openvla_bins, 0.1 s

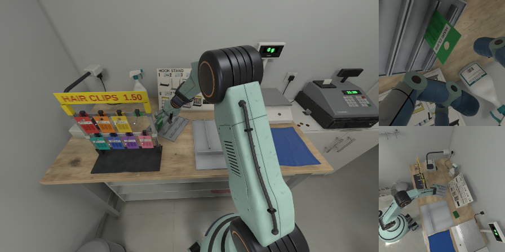R -144 -59 815, -50 36 79, -69 -72 -11, 66, tips 0 28 103, 40 23 147, -42 24 146. Base. Camera 678, 0 -71 -71

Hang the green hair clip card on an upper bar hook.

125 128 134 128 125 125 120 128 128 128 128 128 128 128 128 128 128 128 128
